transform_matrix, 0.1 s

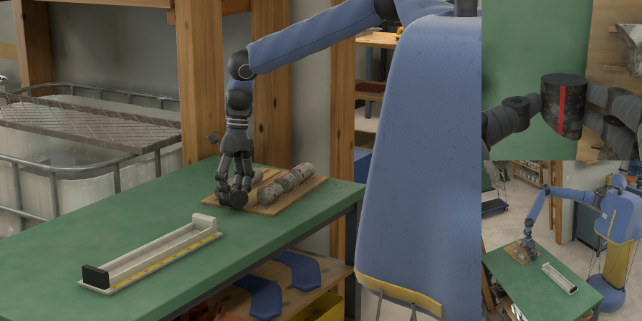R 854 -273 910, -5 21 -98, 18 -96 -22, 42, tips 0 -31 176, 15 33 178, -15 33 178. Base. Camera -567 1261 1644, 64 -71 -29, -75 -66 -3
matrix: 0.982 0.185 -0.047 0.854 0.191 -0.958 0.212 -0.273 -0.006 -0.217 -0.976 0.910; gripper: 0.042; thumb: 0.000 -0.031 0.176; index: 0.015 0.033 0.178; middle: -0.015 0.033 0.178
base: 0.000 0.000 0.000

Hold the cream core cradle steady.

matrix: 0.980 0.193 -0.050 0.853 0.199 -0.957 0.213 -0.270 -0.007 -0.218 -0.976 0.949; gripper: 0.028; thumb: 0.000 -0.008 0.168; index: 0.015 0.014 0.173; middle: -0.015 0.014 0.173
